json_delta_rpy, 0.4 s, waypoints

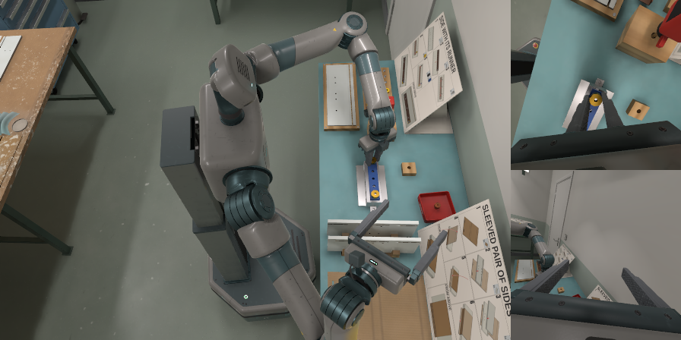R 446 -365 1416, 73 67 -12, 68 -71 17, 128. L 521 94 927, 0 0 -100, 92 40 0, 29. Base. Camera 172 -716 2300, -6 52 -85, 99 -8 -12

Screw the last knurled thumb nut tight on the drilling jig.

{"right": {"position": {"x": -0.3, "y": -0.2, "z": 0.0}, "rotation": {"roll": -0.1, "pitch": -0.1, "yaw": 0.0}}, "left": {"position": {"x": -0.8, "y": -0.2, "z": 0.4}, "rotation": {"roll": 0.1, "pitch": 0.1, "yaw": 35.4}, "grip": 0.32}}
